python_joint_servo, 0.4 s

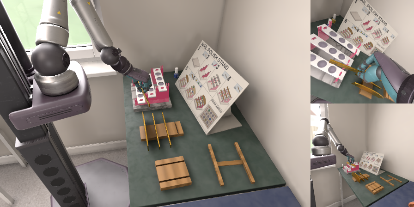R joints -64 50 -48 142 -11 -30 61, 390 49 918, 4 -1 -100, 97 -23 4, 1, tips 15 37 125, 23 51 126, 6 55 125, -10 41 61, -21 40 55. Torso joints 768. Base. Camera 156 -725 1544, 27 70 -67, 93 -38 -3
arm.servo_j([-1.109, 0.872, -0.838, 2.487, -0.192, -0.524, 1.072])
arm.gripper.move(0.001)
arm.move_thumb(0.015, 0.037, 0.125)
arm.move_index(0.023, 0.051, 0.126)
arm.move_middle(0.006, 0.055, 0.125)
arm.move_ring(-0.010, 0.041, 0.061)
arm.move_little(-0.021, 0.040, 0.055)
torso.move(0.768)
base.move(0.000, 0.000, 0.000)

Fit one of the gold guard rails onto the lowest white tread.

arm.servo_j([-1.488, 1.037, -0.741, 2.356, 0.191, -0.304, 1.154])
arm.gripper.move(0.000)
arm.move_thumb(0.017, 0.043, 0.123)
arm.move_index(0.023, 0.052, 0.126)
arm.move_middle(0.006, 0.053, 0.125)
arm.move_ring(-0.010, 0.040, 0.061)
arm.move_little(-0.021, 0.040, 0.054)
